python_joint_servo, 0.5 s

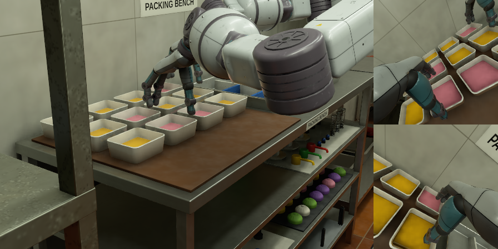R joints 81 21 -82 89 38 -77 71, 775 58 107, 0 0 -100, 100 -1 0, 111, tips 22 -8 153, 30 124 154, 5 124 154. L joints 34 69 -33 122 43 -67 46, 590 369 110, 1 2 -100, -100 0 -1, 111, tips 21 8 153, 30 -123 155, 5 -124 154. Torso joints 558. Base. Camera -181 1364 479, 55 -77 -32, -81 -58 0
right.servo_j([1.419, 0.372, -1.437, 1.553, 0.670, -1.345, 1.238])
right.gripper.move(0.111)
right.move_thumb(0.022, -0.008, 0.153)
right.move_index(0.030, 0.124, 0.154)
right.move_middle(0.005, 0.124, 0.154)
left.servo_j([0.590, 1.212, -0.584, 2.128, 0.758, -1.164, 0.805])
left.gripper.move(0.111)
left.move_thumb(0.021, 0.008, 0.153)
left.move_index(0.030, -0.123, 0.155)
left.move_middle(0.005, -0.124, 0.154)
torso.move(0.558)
base.move(0.000, 0.000, 0.000)

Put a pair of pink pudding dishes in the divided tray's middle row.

right.servo_j([1.442, 0.288, -1.436, 1.303, 0.711, -1.229, 1.119])
right.move_thumb(0.021, -0.008, 0.153)
right.move_index(0.030, 0.123, 0.154)
left.servo_j([0.572, 1.212, -0.588, 2.126, 0.737, -1.153, 0.821])
